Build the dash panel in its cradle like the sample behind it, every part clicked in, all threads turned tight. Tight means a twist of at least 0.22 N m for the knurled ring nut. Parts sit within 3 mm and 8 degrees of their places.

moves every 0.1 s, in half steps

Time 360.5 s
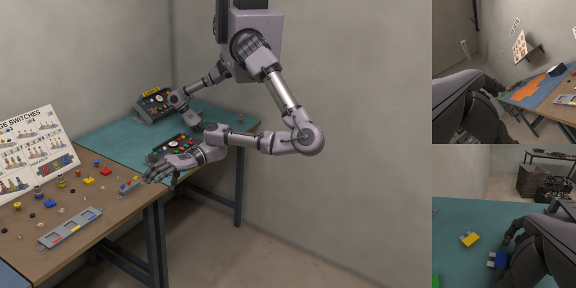C530 R489744719533588533557509419021t516521609i523572610m505543574r489540566l473538560e523662731 L460689516444577469567564537096t515512623i526395624m505394625r484394622l460398603e576644508

R500520500t500505500i500495500
R500514500t500504499i500496499m500500499r500500499l500500499
Rt500499500i500499500m500501500r500501500l500500499
Rt500501500i500498500r500501500l500499500
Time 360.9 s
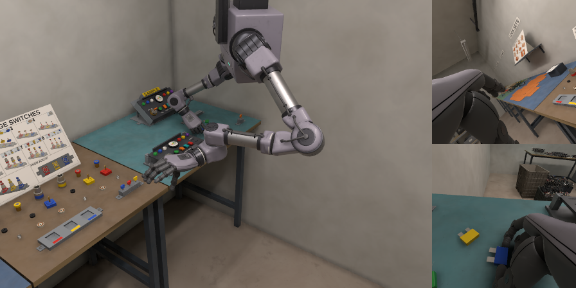C530 R489747719533588533558509419017t516524608i523569609m505544574r489540566l473538559e522663730 L460689516444577469567564537096t515512623i526395624m505394625r484394622l460398603e576644508

Rt500501499i500497499m500500499r500500499l500500499
Rt500506498i499492498m500500497r500500497l500500498
Rt501511496i499488495
Rt501507498i500493498m500500497r500500497l500500497
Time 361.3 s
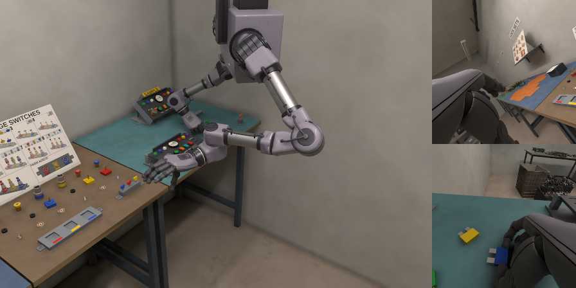C530 R489747719533588533558509419013t515526607i523565608m505544572r489541563l473537557e522663730 L459689516444577469567564537096t515512623i526395624m505394625r484394622l460398603e576644508

Rt501504499i500496499m500500497r500500497
Rm500500497l500500498
Rm500500497r500500497l500500498
Rm500500497l500501498
R500502500m500500497r500501497l500501498
